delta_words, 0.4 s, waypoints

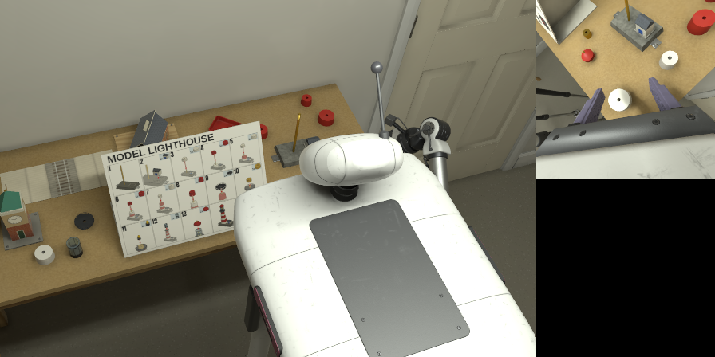R 402 1449 1192, -65 75 12, 23 4 97, 78. Base. Camera 1548, 6 79 61, 100 -7 0

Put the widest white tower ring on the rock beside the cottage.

R right 9 down 14 near 11 tipaway 2 ccw 26 tipleft 4 B500500500
